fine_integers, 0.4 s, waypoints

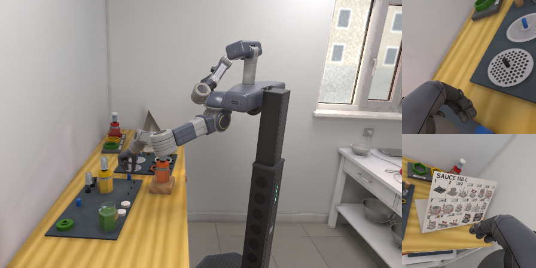R 416 -264 402, 0 0 -100, 100 0 0, 96, tips 15 -12 123, 21 106 124, 4 106 125, -13 107 122, -28 104 102. L 518 314 67, 0 0 -100, -100 9 0, 30, tips 15 -24 124, 23 -69 125, 6 -69 125, -10 -40 66, -21 -39 60. Base. Camera -525 1395 739, 48 -83 -30, -86 -51 6
41586,-26383,40204,-22206,-22211,39,9600,1497,-1205,12306,2110,10565,12424,396,10633,12532,-1254,10669,12163,-2814,10437,10222,51805,31351,6662,-21169,23200,-22,3005,1520,-2428,12411,2328,-6948,12508,649,-6920,12518,-984,-3999,6619,-2143,-3922,5967,0,0,0

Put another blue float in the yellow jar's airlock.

41580,-26367,40208,-22201,-22205,31,9600,1492,-1200,12307,2112,10562,12425,393,10631,12533,-1256,10666,12164,-2815,10434,10224,51811,31477,4199,-21168,23200,-19,3038,1534,-2382,12440,2327,-6967,12512,645,-6893,12539,-990,-3999,6632,-2108,-3926,6031,2,-6,4
